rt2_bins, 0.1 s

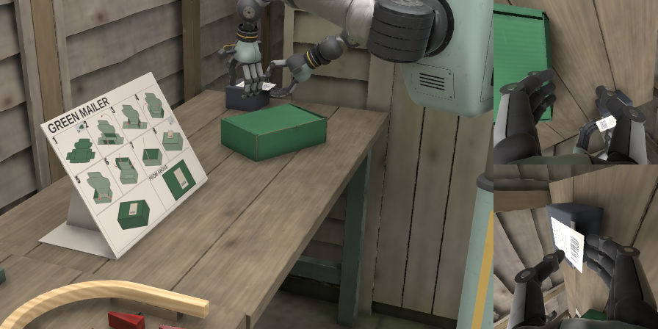R 825 -211 85, 72 40 -57, -50 -28 -82, 34, tips 0 -27 145, 23 25 147, 0 25 147, -23 25 147. L 731 17 143, 17 -2 -98, 98 -12 17, 64, tips 0 42 145, 23 -40 147, 0 -40 147, -23 -40 147. Base. Camera -632 1334 702, 66 -65 -39, -70 -71 1

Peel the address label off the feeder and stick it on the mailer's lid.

0 130 129 126 128 128 128 186 128 128 128 128 128 128 128 128 128 128 128 128 128 128 128 128 128 128 125 128 128 128 128 128 128 128 128 128 128 128 128 128 128 128
